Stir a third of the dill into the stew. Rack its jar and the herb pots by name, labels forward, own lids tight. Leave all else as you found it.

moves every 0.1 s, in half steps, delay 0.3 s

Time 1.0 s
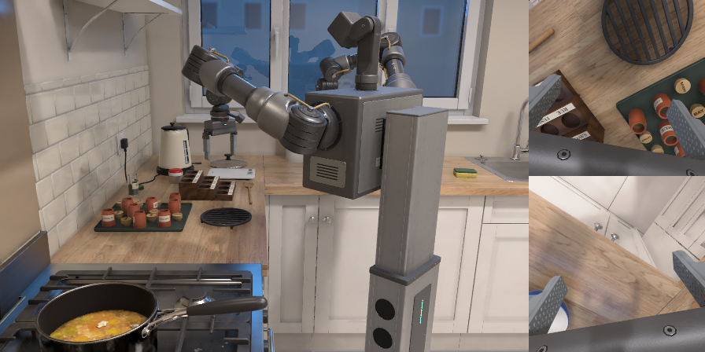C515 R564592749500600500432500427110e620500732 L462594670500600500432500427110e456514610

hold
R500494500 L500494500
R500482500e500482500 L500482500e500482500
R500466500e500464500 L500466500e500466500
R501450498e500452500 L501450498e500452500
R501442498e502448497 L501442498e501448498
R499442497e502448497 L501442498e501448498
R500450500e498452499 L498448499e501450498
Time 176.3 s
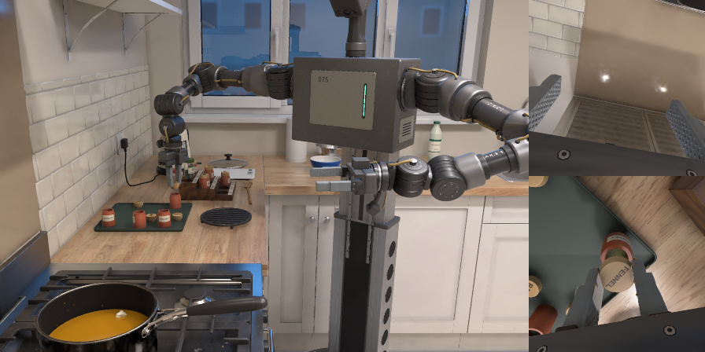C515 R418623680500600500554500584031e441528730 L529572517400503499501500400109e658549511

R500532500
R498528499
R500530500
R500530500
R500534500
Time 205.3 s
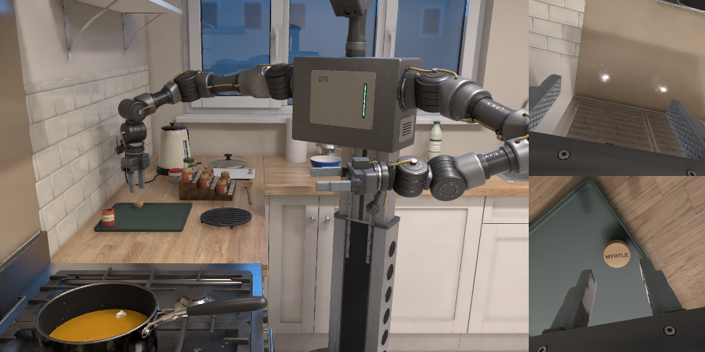C515 R384630680500600500536500593047e430535711 L529572517400503499501500400109e658549511

R500540500
R500522500
R500510500499500502473
hold
hold
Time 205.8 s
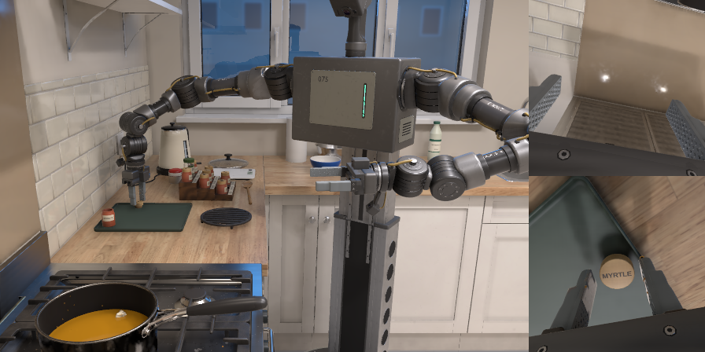C515 R384641680500600500535500593047e429540708 L529572517400503499501500400109e658549511

hold
hold
hold
R500496500
R501480498
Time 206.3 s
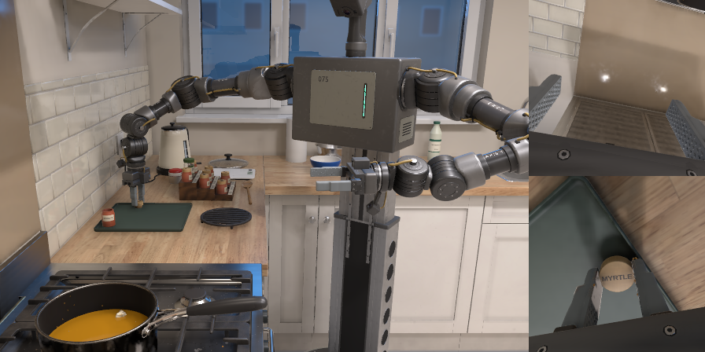C515 R384642680500600500536500593033e429541708 L529571517400503499501500400109e658549511

R500460493
R491444467500504500500
R483438437500510500500
R474442404501514498500e476494430
R469450386501516498500e468496402
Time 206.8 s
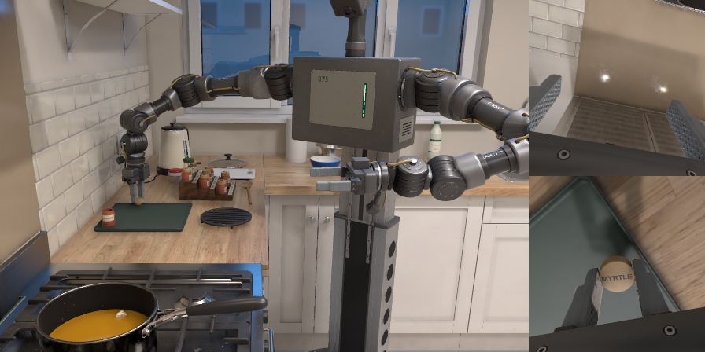C515 R383636678499600499536501593033e429539709 L529571518400503499501500400109e658549511

R467458372501518498500e468490381
R468470373502518501500e474482375
R468480381502516501500e481478365
R469490393501514503500e489486368
R477496418499512502500
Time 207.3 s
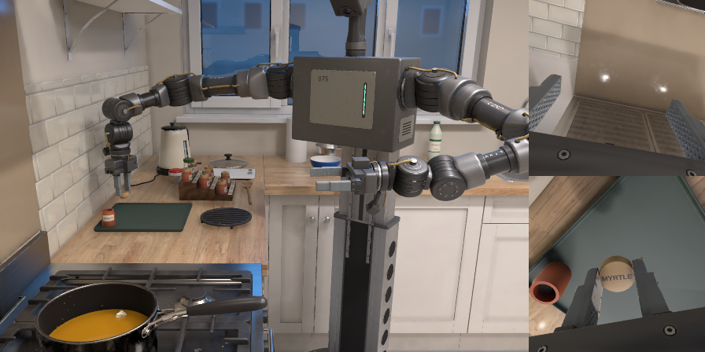C515 R377625655501600500547500588033e423538692 L529572517400503499501500400109e658549511

R485502444499508502500
R492504473500504500500
R497502491
hold
hold
